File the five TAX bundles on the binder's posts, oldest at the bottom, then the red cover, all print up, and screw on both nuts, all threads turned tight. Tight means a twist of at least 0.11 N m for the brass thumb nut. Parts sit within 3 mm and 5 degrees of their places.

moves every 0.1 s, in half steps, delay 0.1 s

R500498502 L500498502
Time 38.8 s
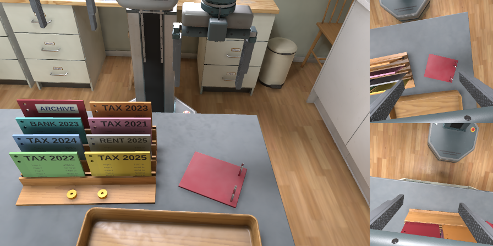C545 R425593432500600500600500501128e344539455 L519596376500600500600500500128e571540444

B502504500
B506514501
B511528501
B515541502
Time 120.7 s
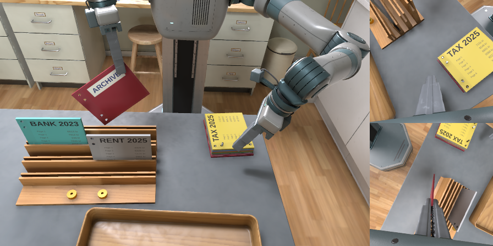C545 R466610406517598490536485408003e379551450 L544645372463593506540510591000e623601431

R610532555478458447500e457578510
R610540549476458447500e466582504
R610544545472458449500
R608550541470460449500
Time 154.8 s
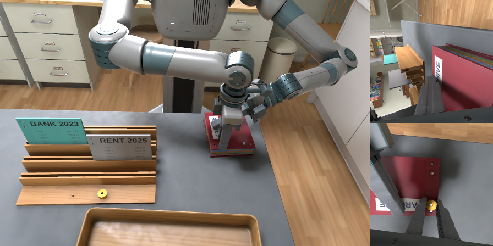C545 R538660387500600500487500401022e457595414 L531658404414541470537591516000e655638478

R498498502500642500500
R498498502500644500500
R498498502500644498500
R498498502500644498500
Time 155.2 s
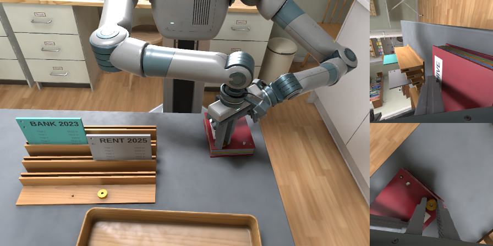C545 R538660387500600500416500445022e457597414 L531658404414541470537591516000e654638478

R498498502500644500500
R498498502500644500500
R498498502500642500500
R498498502500642500500
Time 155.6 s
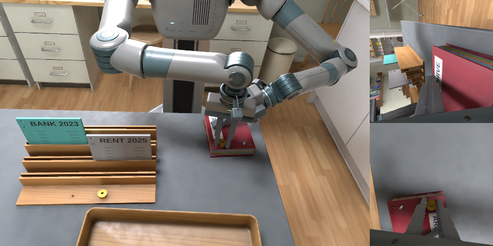C545 R538660387500600500404500528022e457598414 L531658404414541470537591516000e655638478

R498498502500642500500
R498498502500644500500
R498498502500636500500
R498498502500596500500
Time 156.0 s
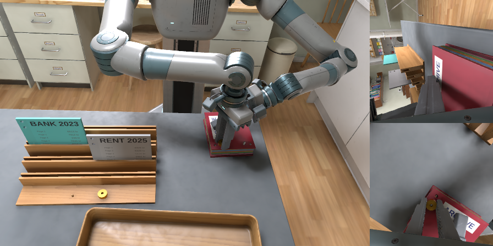C545 R538660387500600500458500591022e457600414 L531658404414541470537591516000e654638478

R498498502500550500500
hold
hold
hold
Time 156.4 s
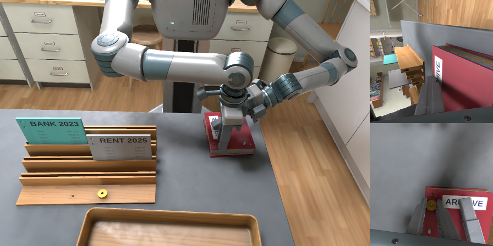C545 R538660387500600500499500600022e458601415 L531658404414541470537591516000e654638478

R498498502500452500512
R498498502500404500500
R498498502500368500500
R498498500500360500500
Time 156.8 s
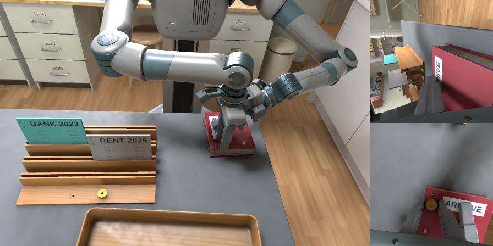C545 R538660387500600500476500597034e458601415 L531658404414541470537591516000e654638478

R498498500500358500500
R500498500500358498500
R500498502500356498500
R498498502500356500500
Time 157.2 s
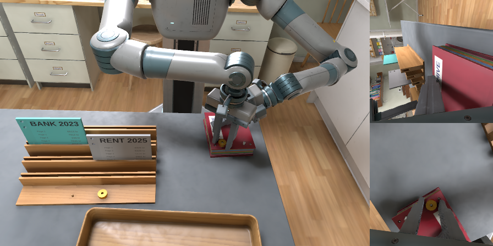C545 R538660387500600500412500547034e457598414 L531658404414541470537591516000e654638478

R498498502498356500500
R498498502498358500500
R498498502500358500500
R498498502500358500500
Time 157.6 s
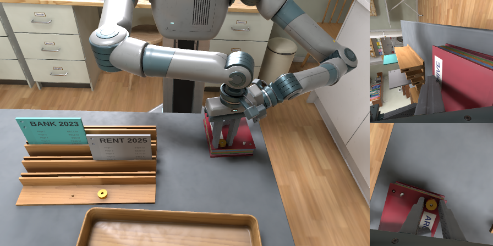C545 R538660387500600500407500463034e457596414 L531658404414541470537591516000e654638478

R498498502500356500500
R498498502500356500500
R498498500500356500500 L498508502
R500498500500358500500 L498510502
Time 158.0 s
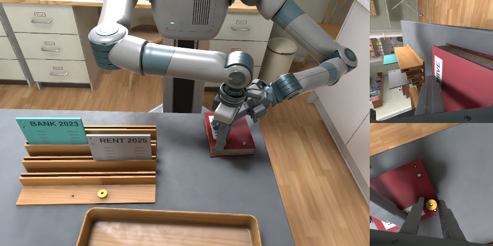C545 R538660387500600500467499406034e457595414 L531658404414541470537591516000e654638478

R500498502500358500500 L498512502
R498498502500358500500 L498514502
R498498502500356500500 L498516502502500498500
R498498500500356500500
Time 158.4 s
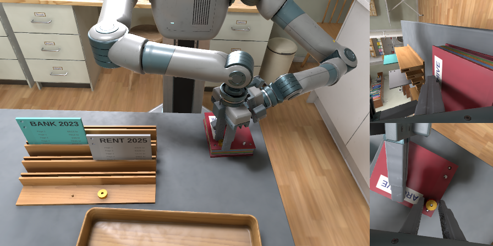C545 R538660387500600499549499413034e457594414 L531658404414540469537591516000e654638478

R498500500500356500500 L498518502
R498500500500358500500 L498520502
R498500500500358502500 L498522502
R498498500500358502500 L498524502
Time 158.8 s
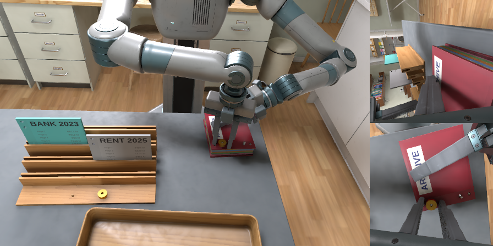C545 R538660387500600500598499481034e456593414 L531658404413539469536592515000e654638479

R498498500500356500500 L498526502
R498498500500364500481 L498528502
R498500500500404500500
R498500502500450500500
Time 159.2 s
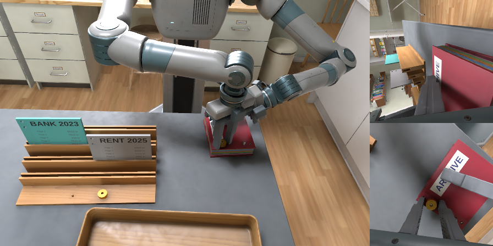C545 R538660387500600500579500561023e457592414 L531658404413538469535592515000e654639479

hold
R500500502500506500500
R500500502500548500490
R500500502500594500500
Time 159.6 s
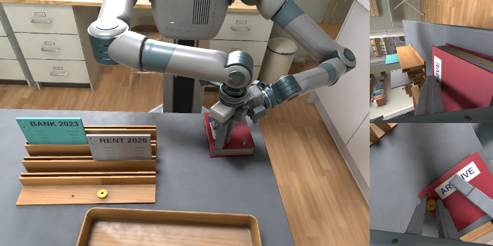C545 R538660387500600500565500576022e457592414 L531658404413538469535593514000e654639479

R498500502500628500500e504510500
R498500500500640500500
R498500500500642500500
R498500500500642500500
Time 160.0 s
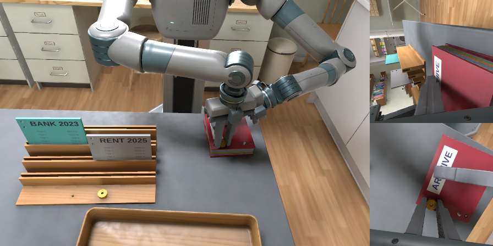C545 R538660387500600500597500522022e457593414 L531658404413538468535593514000e654639479

R498500500500642500500
R498500500500644500500
R498500500500644500500
R498500502500644500500
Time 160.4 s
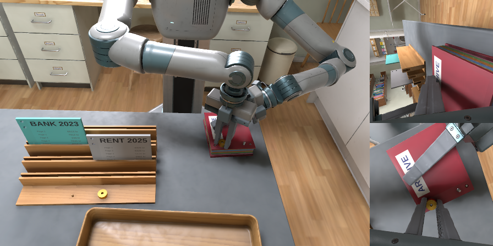C545 R538660387500600500581500441022e457594414 L531658404413538468535593514000e654639479

R498500502500642500500
R498500502500642500500
R498500502500642500500
R498500502500644500500e500516502
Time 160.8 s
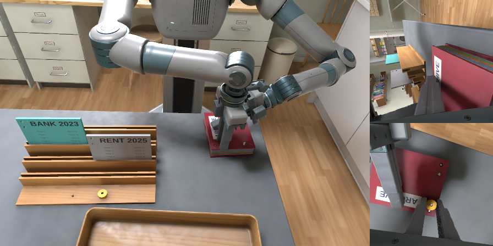C545 R538660387500600500508500400022e457594414 L531658404413538468535593514000e654639479

R498500502500644500500
R498500502500644500500
R498500502500642500500
R498498502500642500500
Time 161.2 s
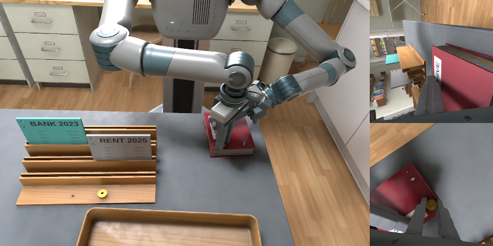C545 R538660387500600500430500429022e457597414 L531658404413538468535593514000e654639479

R498498502500644500500
R498498502500644500500
R498498502500644500500
R498498502500642500500
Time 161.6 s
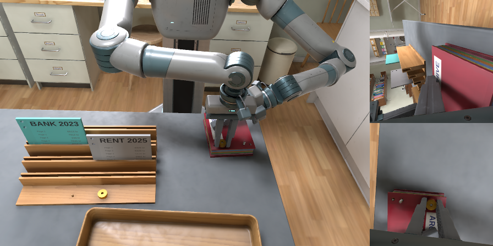C545 R538660387500600500400500506022e457598414 L531658404413538468535593514000e654639479

R498498502500642500500
R498498502500644500500
R498498502500644500500
R498498502500636500500
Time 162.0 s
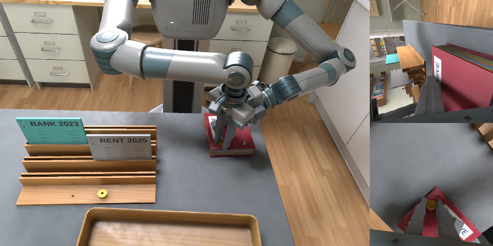C545 R538660387500600500439500579022e457600414 L531658404413538468535593514000e654639479

R498498502500596500500
R500498502500550500500
hold
hold
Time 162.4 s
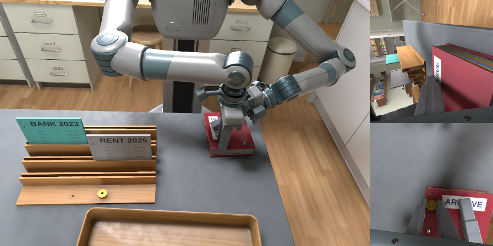C545 R538660387500600500497500600022e457601415 L531658404413538468535593514000e654639479

hold
R498498502500454500512
R498498502500408500500
R498498502500372500500
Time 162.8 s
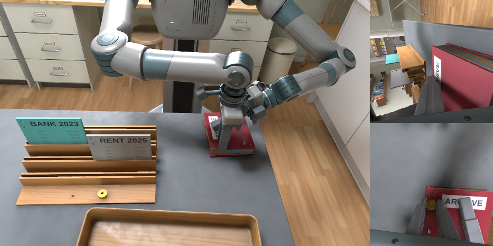C545 R538660387500600500494500600024e457601415 L531658404413538468535593514000e654639479

R498500500500364500500
R500500498500362500500
R500498498500362500500
R500498500500362500500
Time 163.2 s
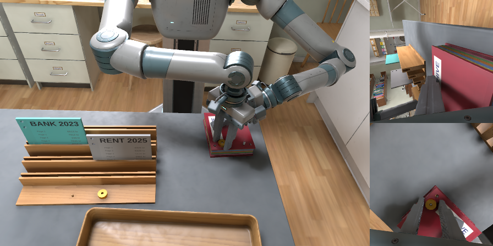C545 R538660387500600500425500566034e457599414 L531658404413538468535593514000e654639479

R498500500500362500500
R498500502500360500500
R498500500500360500500
R498500500500362498500
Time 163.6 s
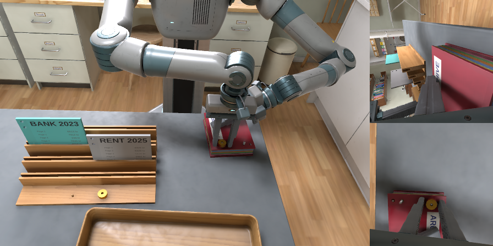C545 R538660387499600500401499489034e458597414 L531658404413538468535593514000e654639479

R498500500500362498500 L500528504
R498498500500362500500
R498498500500362500500 L500530504
R500498500500362500500
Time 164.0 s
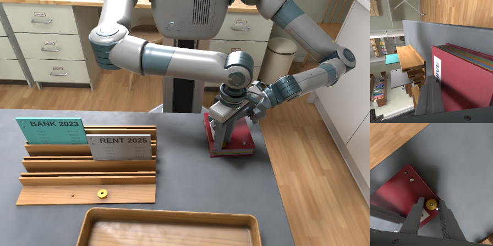C545 R538660387500600500441500419034e457595414 L531658404413538468535593514000e654639479

R498500500500362500500
R498500500500360500500 L500532504
R498500500500360500500
R498500500500362500500
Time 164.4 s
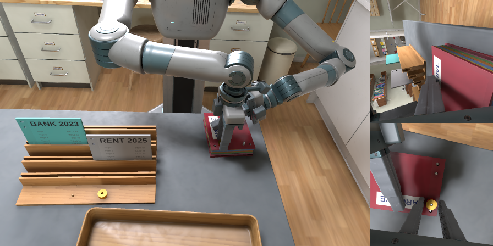C545 R538660387500600500520500402034e457594414 L531658404413538468535593514000e654639479

R498500500500362500500 L500534504
R498500500500362500500
R500498500500362500500
R500500500500366500481 L500536504
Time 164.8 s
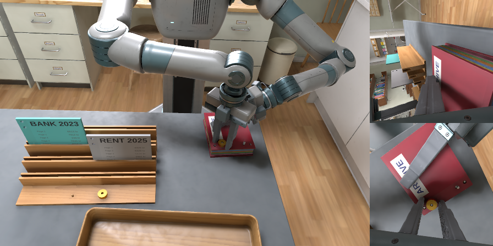C545 R538660387500600500586500449034e457593414 L531658404413537468535593514000e654639480

R498500500500404500500
R498500500500448500500
hold
R498500500500502500500
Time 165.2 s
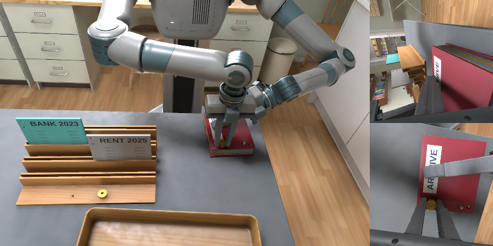C545 R538660387500600500600500508022e457593414 L531658404413537468534593514000e654639480

R498500500500540500490
R498500500500586500500
R498500500500620500500e506514500
R498500500500634500500
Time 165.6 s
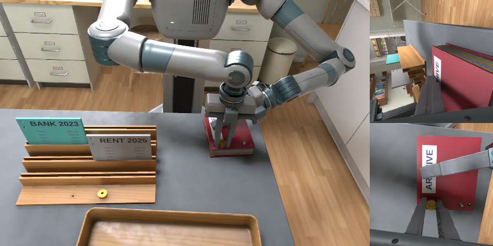C545 R538660387500600500599500490022e457593414 L531658404413537468534593514000e654639480

R498500500500638500500
R498500500500638500500
R498500500500638500500
R498500500500638500500
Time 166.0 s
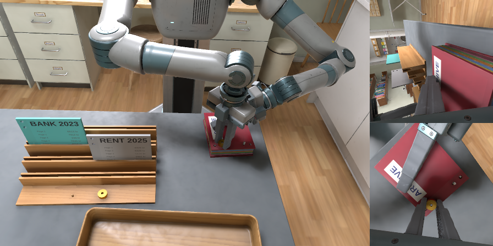C545 R538660387500600500561500421022e457595414 L531658404413537468534593514000e654639480

R496500500500638500500
R496500502500640500500
R496500502500640500500
R496500502500640500500
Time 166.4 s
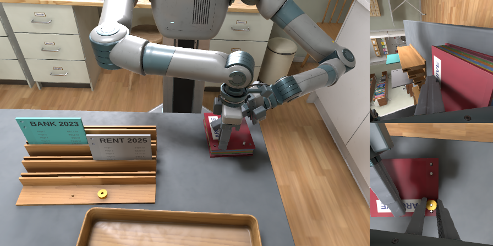C545 R538660387500600500484500401022e457596414 L531658404413537468534593514000e654639480

R496500502500638500500
R498500502500638500500
R500500502500640498490
R500500500500640500500
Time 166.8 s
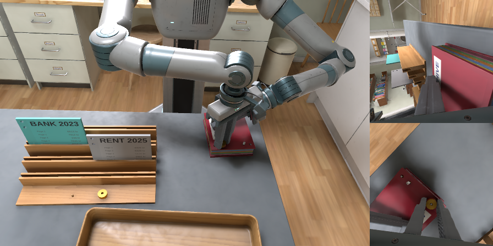C545 R538660387500600500417500444024e457597414 L531658404413537468534593514000e654639480

R498500500500640500500
R498500500500640500500
R498500500500640500500
R498500500500636500500
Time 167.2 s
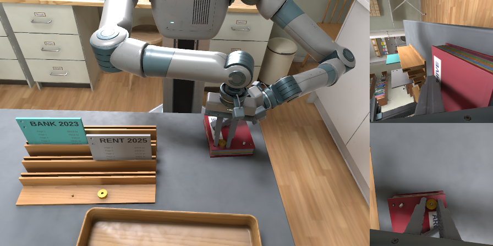C545 R538660387500600500403500523024e457598414 L531658404413537468534593514000e654639480

R498500500500604500500 L500532504
R498500500500564500500 L500528504
R496500500500534500500 L500524504
R496500500500522500500 L500520504
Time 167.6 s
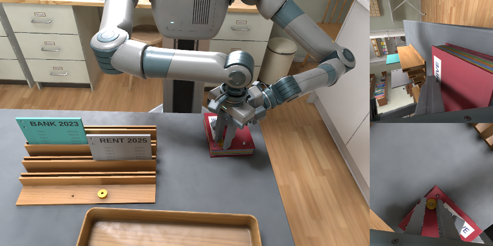C545 R538660387500600500436500577024e458599414 L531658404413537468534593514000e654639480

R498500500500520500500 L500516504
R498500500500518500500 L500512504
R498500502500518500500 L500508504
R498500502500516500500 L500504504
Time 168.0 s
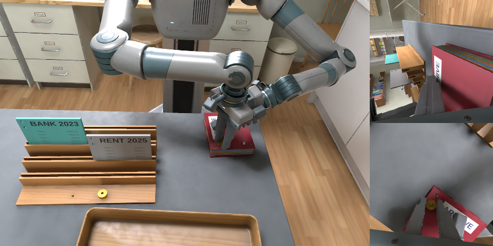C545 R538660387500600500446500584024e457600414 L531658404413539469536592515000e654639479

R498500502500512500500
hold
hold
hold
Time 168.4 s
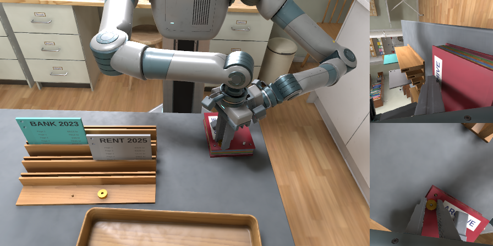C545 R538660387500600500452500588024e457600414 L531658404414540469537592516000e654638478

hold
hold
R500502502
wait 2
R500502502500528500500
R500502502500552500500
R500502502500550500500
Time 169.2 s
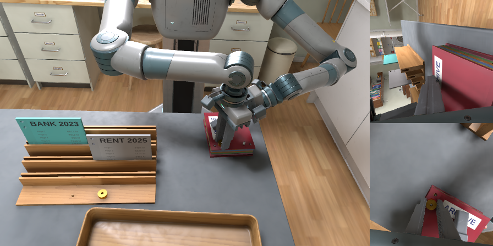C545 R538660387500600500459500591024e458600414 L531658404414540469537591516000e654638478

hold
hold
hold
hold
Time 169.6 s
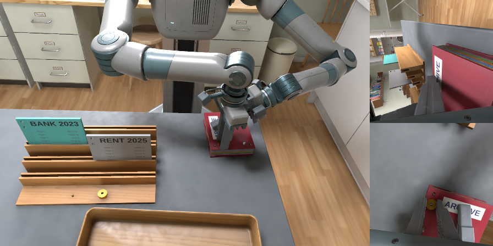C545 R538660387500600500475500597022e458600415 L531658404414540469537591516000e654638478

R498500502500528498500
R498500502500550498500
R498500502500550500500
R498500502500530500500
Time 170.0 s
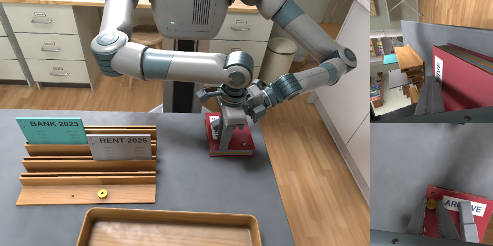C545 R538660387500600500491500600023e457601415 L531658404414540469537591516000e654638479

hold
hold
hold
R498500502500502500511
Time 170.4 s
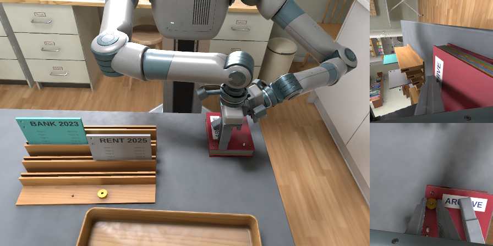C545 R538660387500600500499500600023e458601415 L531658404414541469537591516000e654638479

hold
R498500502
hold
R498488502
R498468502
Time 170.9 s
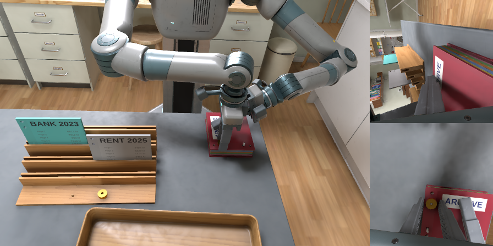C545 R538660387500600500499500600034e457601415 L531658404414541469537591516000e654638479

R481458485500492500500
R452464458500476500500
R419480430500458500503
R402494415500446500500
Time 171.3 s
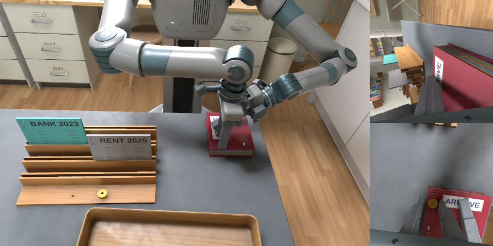C545 R535655385500600500495500600034e456598414 L531658404414541469537591516000e654638478

R394502413500440500500 L496500502
R390504413500438500500 L498490504
R388504417500434500500 L506480504
R383502421498432500500 L520468507
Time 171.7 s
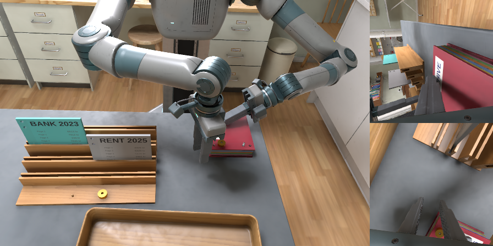C545 R518655370500600501462499592037e446596414 L531658404414541470538591517000e655638478

R381500429498432500504 L542468508
R377500434498432500500 L562474511
R372502442498432500503 L576486511
R368502450498432500500 L581496514
